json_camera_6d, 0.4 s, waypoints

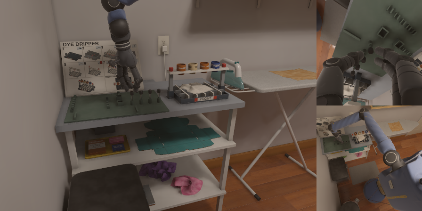R -119 -84 975, 13 84 53, -70 -30 65, 26, tips 0 -25 177, 15 23 178, -15 24 178. Base. Camera 402, 0 -92 -39
{"arm": {"position": [-0.119, -0.084, 0.975], "rotation": [-0.698, 0.453, -0.555, -0.704, -0.296, 0.645], "gripper": 0.026, "thumb": [0.000, -0.025, 0.177], "index": [0.015, 0.023, 0.178], "middle": [-0.015, 0.024, 0.178]}, "base": [0.000, 0.000, 0.000]}

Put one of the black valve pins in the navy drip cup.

{"arm": {"position": [-0.120, -0.078, 0.979], "rotation": [-0.698, 0.453, -0.554, -0.704, -0.296, 0.645], "gripper": 0.012, "thumb": [0.000, -0.015, 0.173], "index": [0.015, 0.015, 0.176], "middle": [-0.015, 0.017, 0.175]}, "base": [0.000, 0.000, 0.000]}
